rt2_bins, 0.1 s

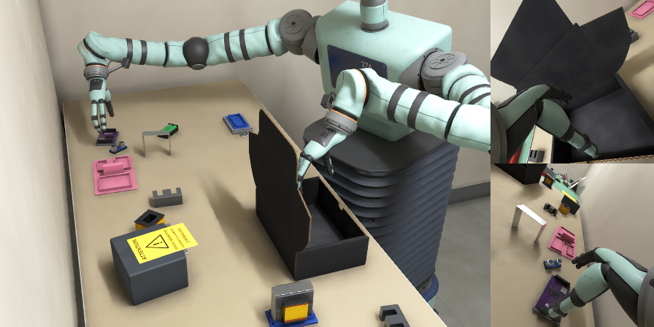R 611 -463 863, -7 13 -99, 68 73 5, 81, tips 13 -8 104, 18 87 105, 3 87 105. L 480 182 930, 0 0 -100, -100 0 0, 81, tips 13 10 103, 18 -89 104, 3 -89 105. Base. Camera 1193 813 1542, -55 -65 -52, -76 65 -1

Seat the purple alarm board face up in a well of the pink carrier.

0 128 126 128 121 124 134 0 128 128 128 128 128 128 128 128 128 128 128 128 128 128 128 0 128 128 128 128 128 128 128 128 128 128 128 128
